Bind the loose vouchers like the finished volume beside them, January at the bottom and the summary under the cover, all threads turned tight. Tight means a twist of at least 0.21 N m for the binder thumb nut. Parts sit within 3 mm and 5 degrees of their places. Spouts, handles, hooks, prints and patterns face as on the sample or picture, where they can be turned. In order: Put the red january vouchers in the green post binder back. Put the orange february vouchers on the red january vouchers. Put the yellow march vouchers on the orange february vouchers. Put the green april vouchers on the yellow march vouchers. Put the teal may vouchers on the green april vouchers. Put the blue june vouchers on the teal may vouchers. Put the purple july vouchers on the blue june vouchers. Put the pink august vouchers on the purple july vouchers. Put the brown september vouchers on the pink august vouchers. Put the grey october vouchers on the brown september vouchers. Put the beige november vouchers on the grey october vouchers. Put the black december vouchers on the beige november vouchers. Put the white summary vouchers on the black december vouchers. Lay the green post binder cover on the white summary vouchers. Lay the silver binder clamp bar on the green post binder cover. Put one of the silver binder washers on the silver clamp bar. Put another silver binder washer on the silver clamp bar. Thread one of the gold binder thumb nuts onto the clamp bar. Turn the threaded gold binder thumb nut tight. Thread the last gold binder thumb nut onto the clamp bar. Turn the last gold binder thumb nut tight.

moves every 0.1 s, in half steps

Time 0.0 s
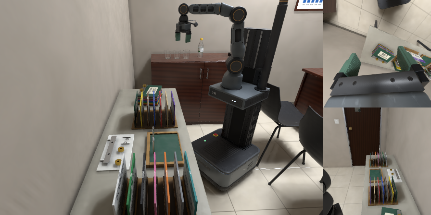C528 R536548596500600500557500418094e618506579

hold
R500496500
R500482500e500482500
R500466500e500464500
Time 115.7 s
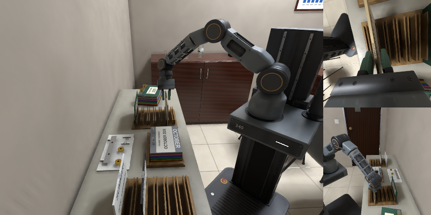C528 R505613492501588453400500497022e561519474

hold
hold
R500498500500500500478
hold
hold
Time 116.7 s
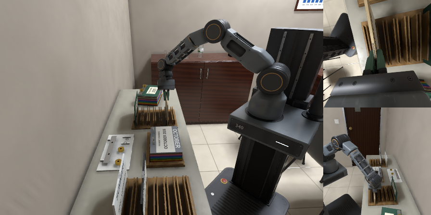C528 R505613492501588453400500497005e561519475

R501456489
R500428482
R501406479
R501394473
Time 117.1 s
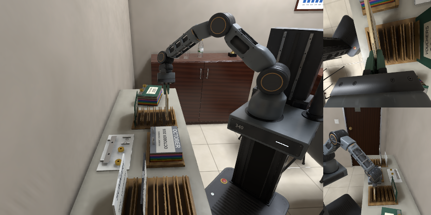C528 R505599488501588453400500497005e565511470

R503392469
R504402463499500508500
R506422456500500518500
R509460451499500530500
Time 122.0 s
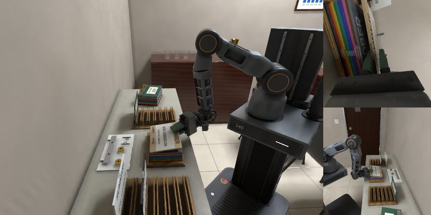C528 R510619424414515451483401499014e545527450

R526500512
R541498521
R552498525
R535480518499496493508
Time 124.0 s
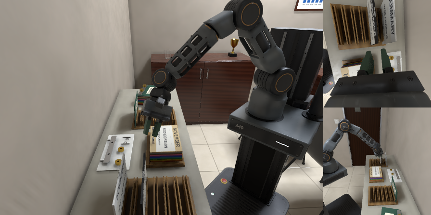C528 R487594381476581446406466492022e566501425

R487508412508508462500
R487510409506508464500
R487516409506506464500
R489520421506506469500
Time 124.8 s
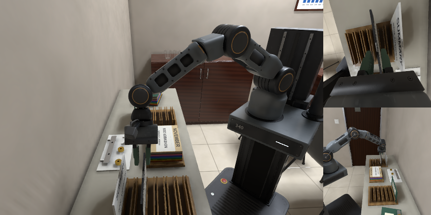C528 R483600356502588453400500496022e554520410

hold
hold
R500518500
R500534500
R500548500
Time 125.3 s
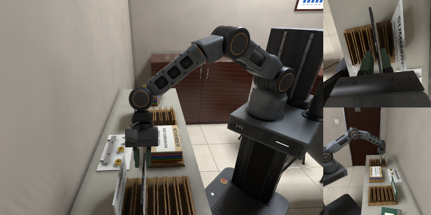C528 R483603356502588453400500497022e553522409

R500548500
R501544502
R500532500
R500518500
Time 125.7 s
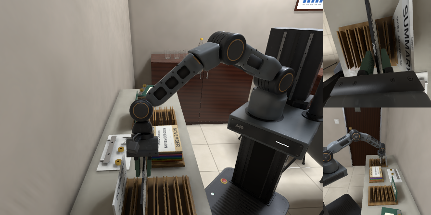C528 R483612356502588453400500496022e551526408

hold
hold
R500498500500500500478
hold
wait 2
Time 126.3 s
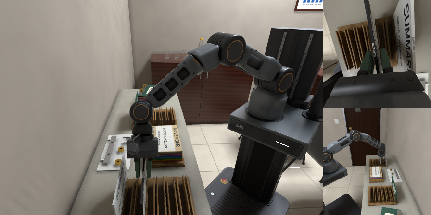C528 R483613356502588453400500497020e550526408

hold
hold
hold
hold
R500498500
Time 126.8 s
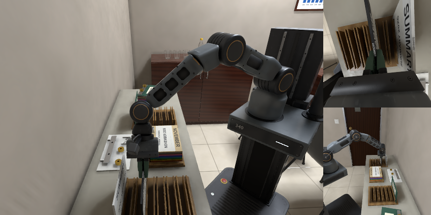C528 R483613356502588453400500497005e550526408

R499480506
R499456511
R500426518
R499406524
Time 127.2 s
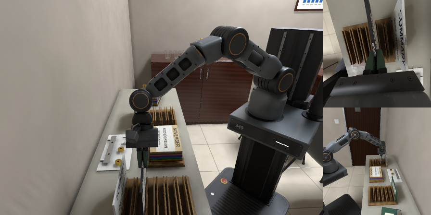C528 R483602359501588453400500497005e553522410

R500392528
R500392531501500502500
R504402543499500508500
R509420558498500517500
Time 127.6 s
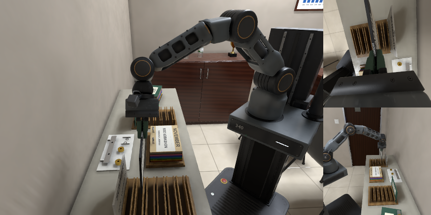C528 R484581367497588452400495497005e559510416

R513454572499500527500
R515488578500500534500
R518508581499500540500
R516512583499500540500
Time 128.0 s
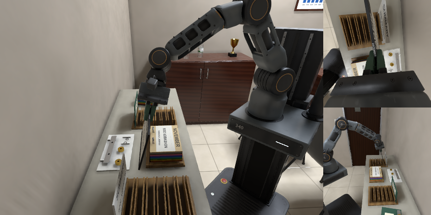C528 R487578383475584452405470497005e571498425

R516514583499500540500
R515518581499500540500
R516520580499500537500
R515522578499500537500
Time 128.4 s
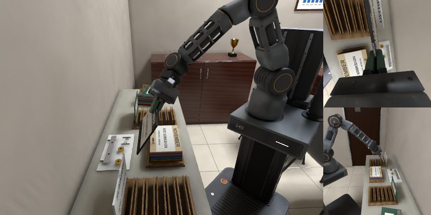C528 R490582400453573451416445498005e579492431

R513524575499500537500
R511526574501500538500
R515530565501500538500
R521534557499500540500
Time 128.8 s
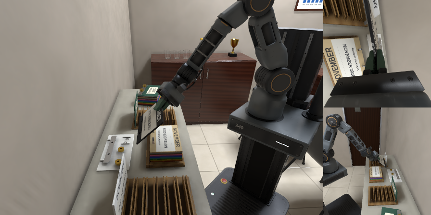C528 R494588415435558451434425498005e579492437

R528540547499500540500
R533544537500500541500
R537550526500500541500
R541554518499500540500
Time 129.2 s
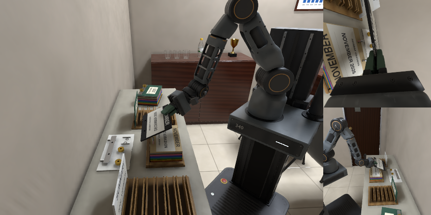C528 R501597422421537451458409499005e570497442

R541554513499500540500
R539550512499500537500
R530540509499500530500
R521530506499500521500
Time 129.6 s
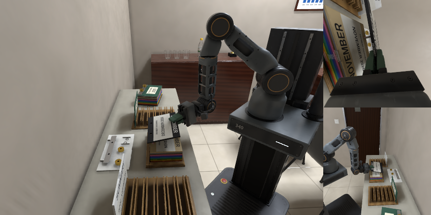C528 R509607424415517451481402500005e555512447

R511516504500500513500
hold
R502500499
hold
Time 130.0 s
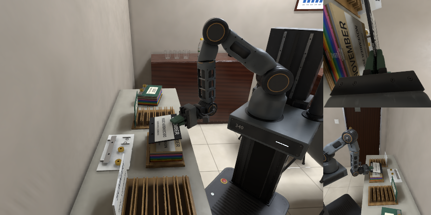C528 R510609424414514451484401499005e551517449

hold
hold
R502504499
R504508499498500501500
R503510500
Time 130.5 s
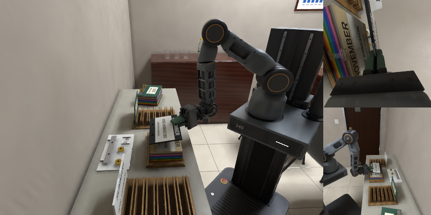C528 R510610424414513451485401500005e551518449

R500508500
R500510500
R500512500
R500522500500500497500
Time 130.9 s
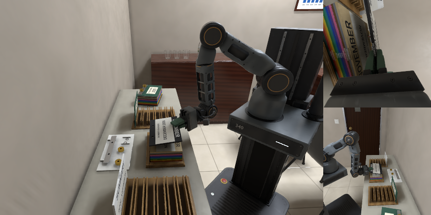C528 R510612424414513451485401500005e549520449

R500528500
R500528500500500497500
R500524500500500497500
hold
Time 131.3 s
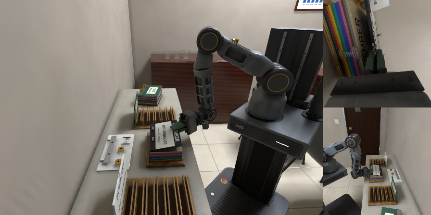C528 R510618424414516451482402500005e546525450

R500504500
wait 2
R500500500500500500510
R500500500500500500509
hold
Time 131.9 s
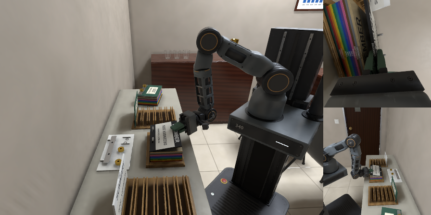C528 R510618424414516451482402499011e546525450

hold
R509500505
R526500512
R541498521
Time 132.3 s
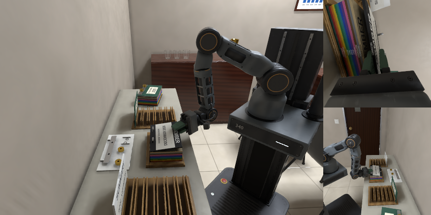C528 R513618425414516451482402500014e546526452

R549496525
R536482515499498493508
R505458493496494483500
R469446466494490471500
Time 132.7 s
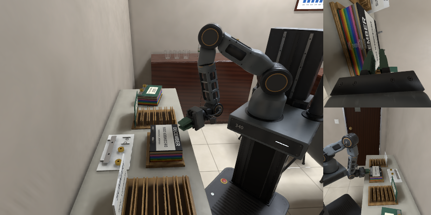C528 R519614428416520449477403500014e551519456

R440456443493490467500
R424468433494490464500
R421472430494490464500
R424472430494490464500
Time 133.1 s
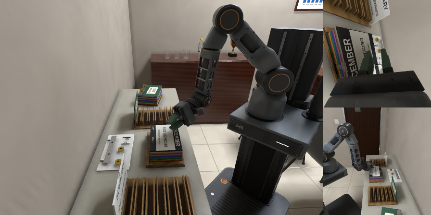C528 R505606415428537442453412502022e561505442

R427474430495490463500
R430478431497492461500
R436480431497494461500
R443482431497494461500
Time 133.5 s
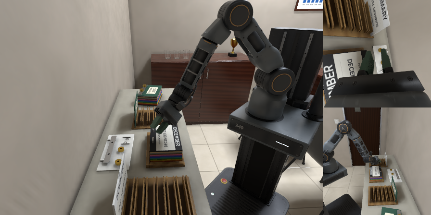C528 R490601400444553436431428501022e563503434

R448484434498496460500
R454486434501498460500
R459486435502498462500
R463490437502498462500
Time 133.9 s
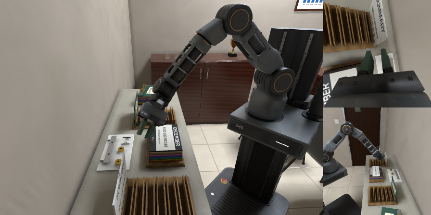C528 R480598386462566435413450499022e560507428

R466490437504500461500
R469492437505500459500
R471492436507500461500
R469496437505500462500
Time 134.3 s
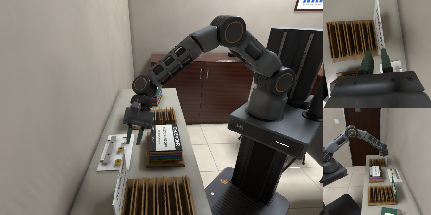C528 R473596373483576437403476497022e553516421

R467504434504500463500
R468512439503500469500
R473514452503502479500
R483510470501502489500
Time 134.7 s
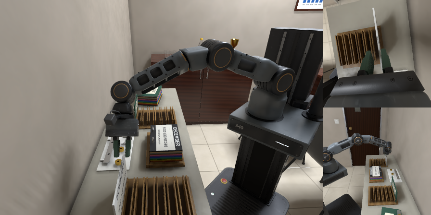C528 R467599361501580440400499497022e544535414

R493504488
R497500497
hold
hold
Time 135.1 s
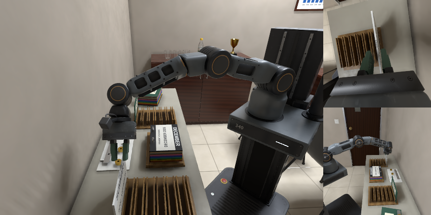C528 R466599359502580440400500497022e543538413

R500514500
R500530500
R500544500
R498544501501500502500
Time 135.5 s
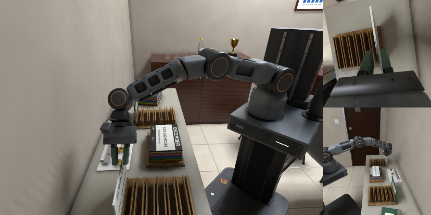C528 R466604359502580440400500497022e543541413

R498540501
R500528500
R500516500
hold
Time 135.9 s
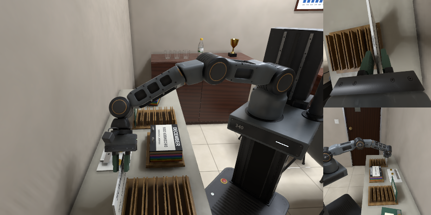C528 R466611359502580440400500497022e542544413

hold
R500498500500500500478
hold
hold
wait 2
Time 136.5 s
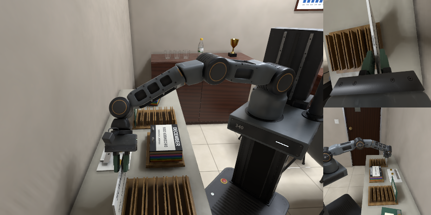C528 R466611359501580440400500497012e542544413

hold
hold
hold
R500496500
R500480503
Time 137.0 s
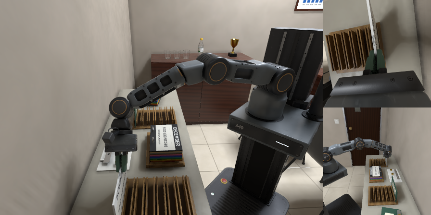C528 R466611359502580440400500497005e542544413

R499456508
R500426516
R498404520
R499392521
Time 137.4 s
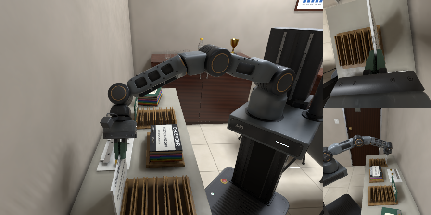C528 R466597362501580440400500497005e544536415

R502390524498500501500
R509402536499500508500
R518420550500500518500
R525456562499498530500
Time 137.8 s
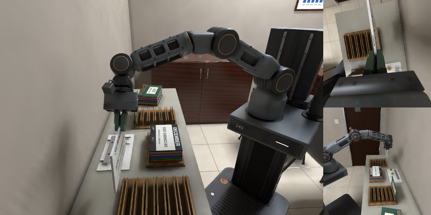C528 R467577369496580440400493497005e550520419

R531490565498498535500
R533510569498500538500
R535514567499500537500
R533518569501500538500
